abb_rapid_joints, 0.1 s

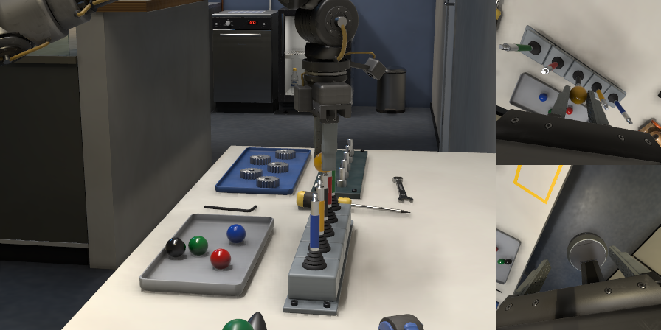R joints 129 -2 -104 94 -71 38 -172, 457 19 272, 0 0 -100, 0 -100 0, 110. L joints -55 130 35 67 -74 30 167, 534 591 165, 0 0 -100, 91 -42 0, 31. Torso joints 667. Camera 1467 -195 456, -80 55 -24, 57 82 -1
T_ROB_R: MoveAbsJ [129.0,-2.4,-104.5,93.8,-70.8,37.8,-172.4], vmax, fine, tool0;
T_ROB_R: g_MoveTo 110.0;
T_ROB_L: MoveAbsJ [-54.7,130.3,35.1,67.5,-73.9,29.9,166.8], vmax, fine, tool0;
T_ROB_L: g_MoveTo 30.9;
Set_torso [666.6];

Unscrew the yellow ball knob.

T_ROB_L: MoveAbsJ [-53.8,130.7,32.9,68.4,-72.1,30.9,156.4], vmax, fine, tool0;
T_ROB_L: g_MoveTo 45.9;
